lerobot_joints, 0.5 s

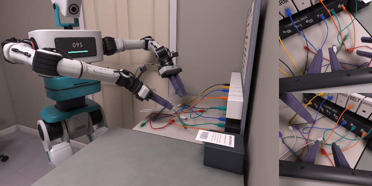R joints 84 -3 -108 84 33 -33 -112, 494 259 895, 45 69 -57, 84 -55 0, 44. L joints 112 87 -121 122 62 -54 45, 486 395 917, 57 0 -82, 0 -100 0, 22. Torso joints 350. Base. Camera 1013 -391 1193, -71 64 -27, 68 73 -4
{"right_j1.pos": 83.8, "right_j2.pos": -3.3, "right_j3.pos": -107.5, "right_j4.pos": 84.3, "right_j5.pos": 32.5, "right_j6.pos": -33.4, "right_j7.pos": -112.3, "right_grip.pos": 34, "left_j1.pos": 111.5, "left_j2.pos": 86.9, "left_j3.pos": -121.2, "left_j4.pos": 122.2, "left_j5.pos": 61.8, "left_j6.pos": -54.1, "left_j7.pos": 44.5, "left_grip.pos": 17, "t1.pos": 349.9, "forward.pos": 0.0, "left.pos": 0.0, "turn_left.pos": 0.0}

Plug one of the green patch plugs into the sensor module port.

{"right_j1.pos": 82.4, "right_j2.pos": -6.5, "right_j3.pos": -107.4, "right_j4.pos": 80.4, "right_j5.pos": 31.4, "right_j6.pos": -34.8, "right_j7.pos": -111.2, "right_grip.pos": 34, "left_j1.pos": 111.5, "left_j2.pos": 86.9, "left_j3.pos": -121.2, "left_j4.pos": 122.2, "left_j5.pos": 61.8, "left_j6.pos": -54.0, "left_j7.pos": 44.5, "left_grip.pos": 17, "t1.pos": 349.9, "forward.pos": 0.0, "left.pos": 0.0, "turn_left.pos": 0.0}
